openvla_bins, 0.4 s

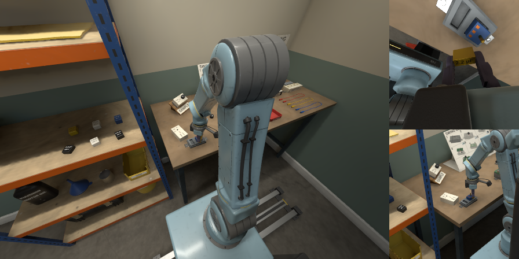R 23 49 669, 0 71 70, 34 -66 67, 35. Camera 595, 0 -70 -71

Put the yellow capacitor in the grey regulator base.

119 123 131 130 86 86 84
